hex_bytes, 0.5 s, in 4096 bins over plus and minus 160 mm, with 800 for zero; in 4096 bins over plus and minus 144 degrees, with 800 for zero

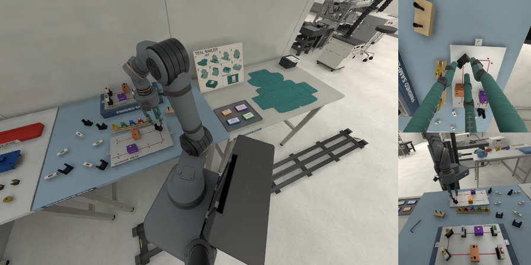R -239 567 489, 0 100 0, 93 0 -37, 41. Base. Camera 663, 0 81 58, 100 0 0

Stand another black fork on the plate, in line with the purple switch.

8008037E2800800800AE28168167FE
